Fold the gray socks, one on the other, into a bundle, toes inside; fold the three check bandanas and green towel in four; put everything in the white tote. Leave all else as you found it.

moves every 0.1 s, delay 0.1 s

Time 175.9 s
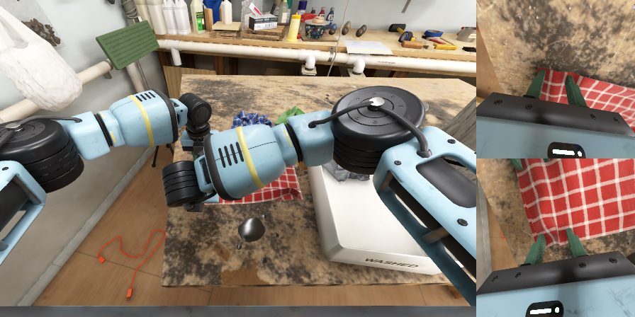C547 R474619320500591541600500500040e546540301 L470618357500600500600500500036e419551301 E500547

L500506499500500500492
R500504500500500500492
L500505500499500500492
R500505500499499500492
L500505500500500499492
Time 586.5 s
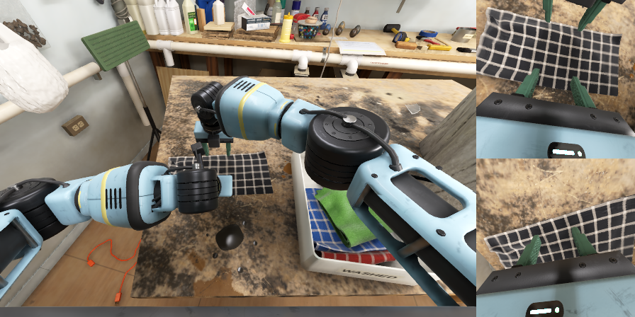C547 R482611359500599513600500500062e538546298 L482608329500578563600500500062e406576289 E500547

R499505500 L500504500
R499509500 L500509501
R499511500 L500511502
R499511501 L500511502
R499511501 L500510502
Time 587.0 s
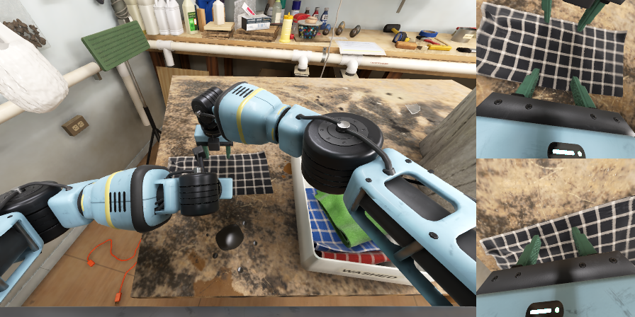C547 R481615359499599513600500501062e536549298 L482613329500578563600500500062e406578288 E500547

R499511501 L499509502
R500507501 L500506501
hold
hold
hold
L500501500
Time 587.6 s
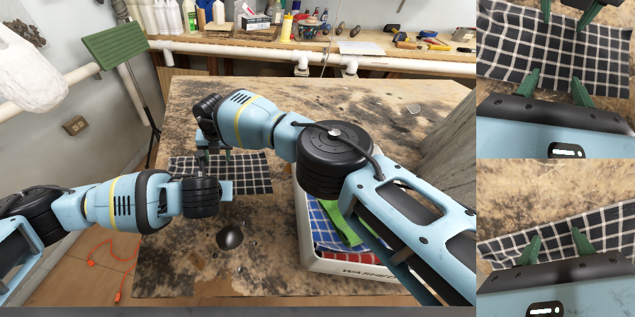C547 R481618359499599513600500500062e535551297 L482615330500578563600500500062e405579288 E500547

L499503500500499500500
L499505500
L500506500
L500505500
L500500500
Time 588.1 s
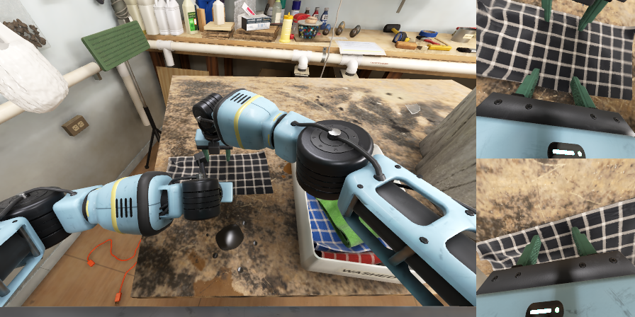C547 R481618359499599513600500500062e535551297 L481617330499578563600500501062e406580288 E500547

hold
hold
hold
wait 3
R500502500
R500504500
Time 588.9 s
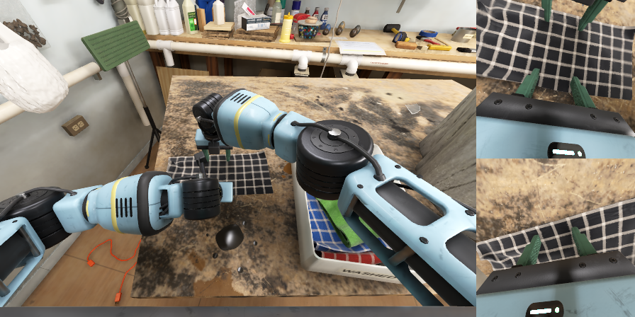C547 R481618359499599513600501500062e535551297 L481617330499578563600500501062e406580287 E500547

R500505500
R500505500
R500504500
R500500500
hold
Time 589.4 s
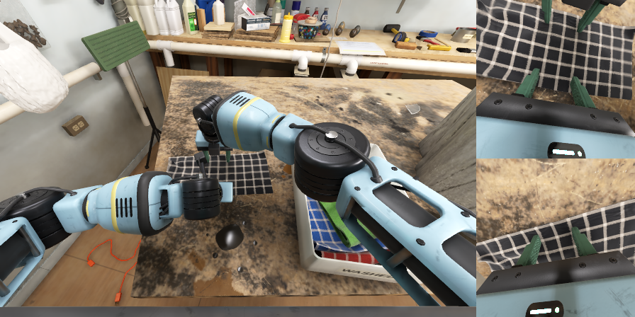C547 R481619359500599513600500500062e534551297 L481617330499578563600500501062e406580288 E500547

hold
hold
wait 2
R500501500500500500492 L500501500500500500492
R500502499 L500502501
R500504499 L500504501500500500492
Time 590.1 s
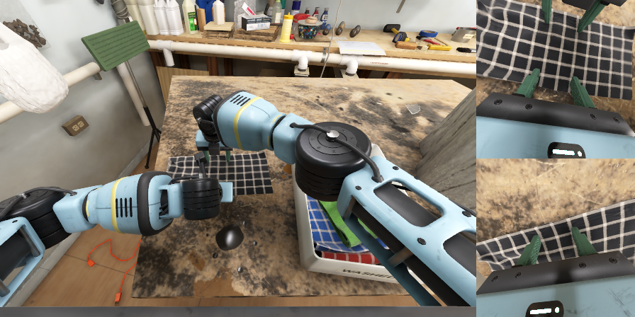C547 R481619359500599513600500500056e534551297 L481617330499578563600500501054e406580287 E500547

R500504499500500500492 L500505501
L500505501499500500492
R499505500499500500492
L500505500499500500492
R500505500500500500492
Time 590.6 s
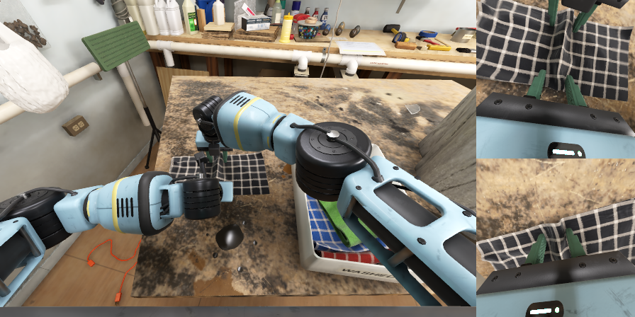C547 R481619359500599513600500500038e534552297 L481617331499578563600500501033e406580288 E500547

L500505500499500500492
R500504501500500500492
L500505501499500500492
R500504500500500500492
L499505500499500500493
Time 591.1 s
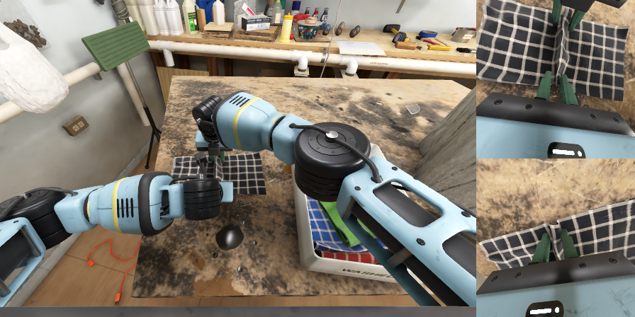C547 R481619359500599513600500500017e534551297 L482617331499577563600500501017e406580288 E500547

R501505501499500500493
L499505500499500500496
R500505500500500500496
L499505501499500500497
R500504501500500500497
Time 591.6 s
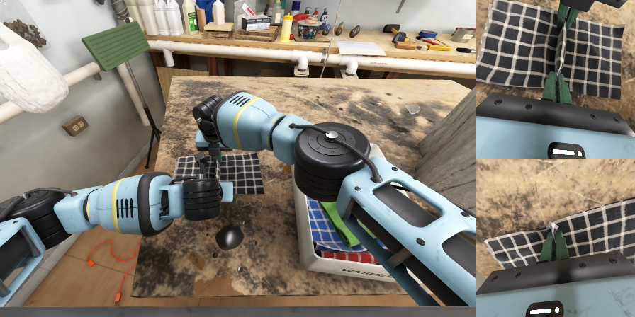C547 R481619359500599513600500500004e535551297 L482617331500577563600500501003e406580288 E500547

hold
R500505501
hold
L499506500
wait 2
R500505500
L499505500
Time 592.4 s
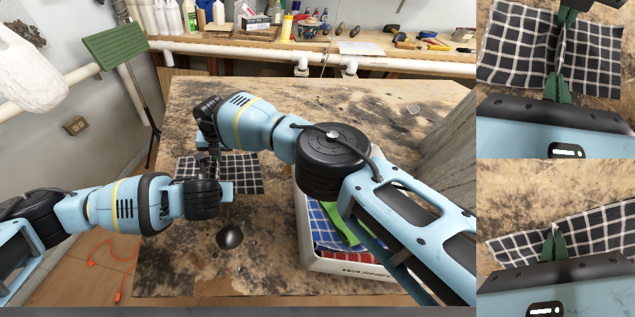C547 R481619359500599513600500500003e534551297 L482617331500577564600500501003e406581288 E500547

hold
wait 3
R500499500 L499500501
R500493500 L498493501
R501485501 L498483501
R501479500 L499477501
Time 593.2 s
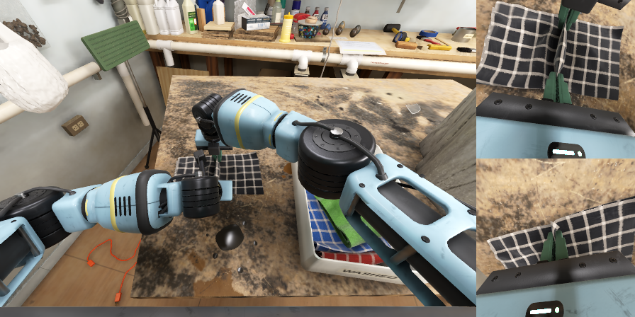C547 R481616358500599513600500500003e536549298 L481613330499578563600500501003e405579288 E500547

R501477499 L500475501501500501500
R501477499500499500500 L500476501
R501477500 L500476501e500486507
R501477500500500499500 L500477501500501500500
R502477499500501499500 L500476500
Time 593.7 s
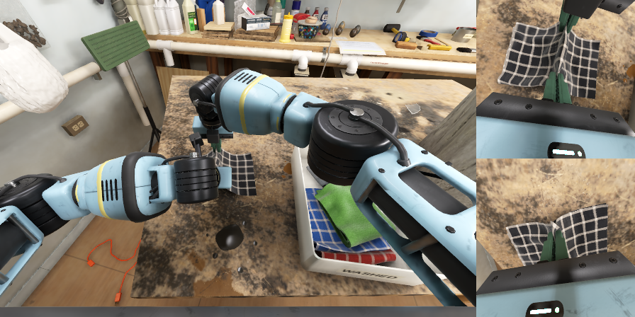C547 R482603359500599514600500501003e538542299 L481600331499577564600501500003e406573291 E500547

R502477499501501500500 L500477500500501500500
R502477499501502500500 L501477500501502500500
R502477499 L501477500
R502477499500501500500 L501476500500501500500
R503476500500502500500 L502477500500502500500e502484505
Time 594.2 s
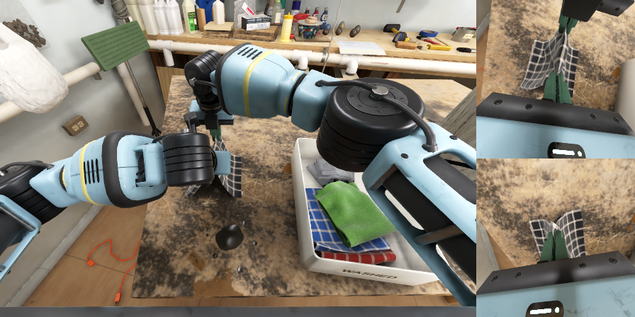C547 R483591358501599515600500498003e541535299 L481587331501577564600501498003e407567294 E500547

R504476500 L502477500e500477506
R503476499500501500500 L502477499501501500500e499474506
R503482499500501500500 L501482499500501500500e499478505
R502486499501501500500 L501487500500501500500e499483503
R501494499 L501494500e499491501
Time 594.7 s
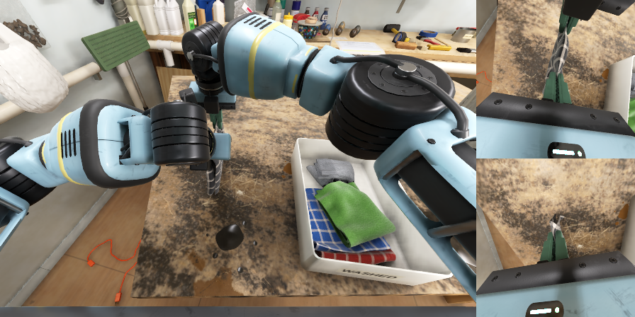C547 R485580358501599515600500496003e543529299 L482577330502576565600501496003e407556296 E500547

hold
hold
hold
hold
hold
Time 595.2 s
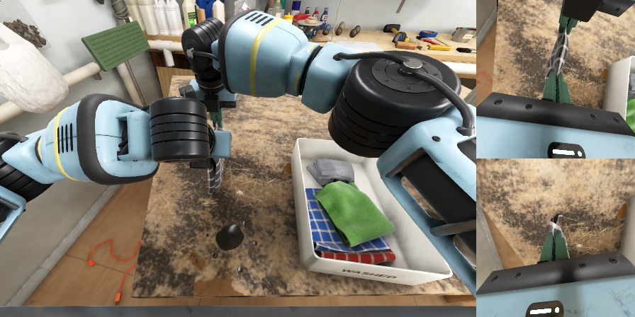C547 R485580358501599516600500496003e543529299 L482576331502576565600501496003e407555296 E500547

hold
hold
hold
hold
hold
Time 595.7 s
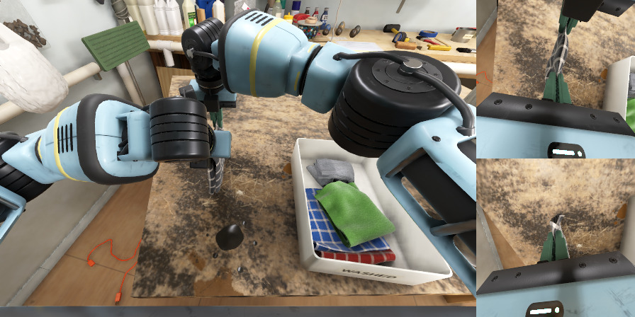C547 R485580358501599516600500496003e543529299 L482576331502576565600501496003e407555296 E500547

hold
hold
hold
hold
hold
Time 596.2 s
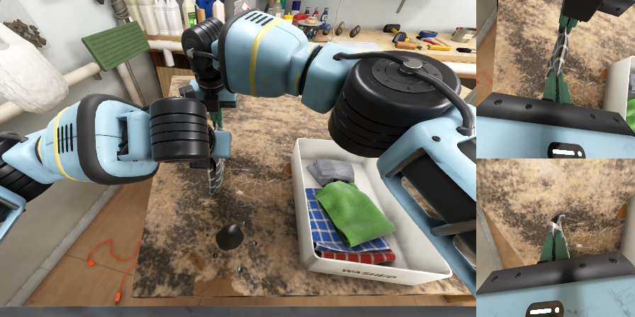C547 R485580358501599516600500496003e543529299 L482576331502576565600501496003e407555296 E500547

hold
hold
hold
hold
hold
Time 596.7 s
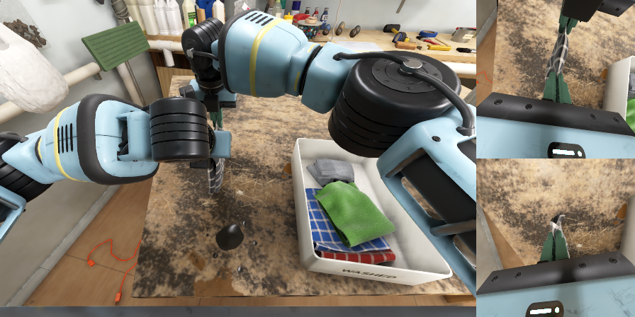C547 R485580358501599516600500496003e543529299 L482576331502576565600501496003e407555296 E500547

R505492499500502500500 L503493498500503500500e498489501
R511484498500505500500 L506485497500505500500e498478502
R517477496500508500500 L509478495501507500500e500478502
R520475494500509500500 L512475494501509499500e502483502
R522473494500509500500 L513474494500510499500
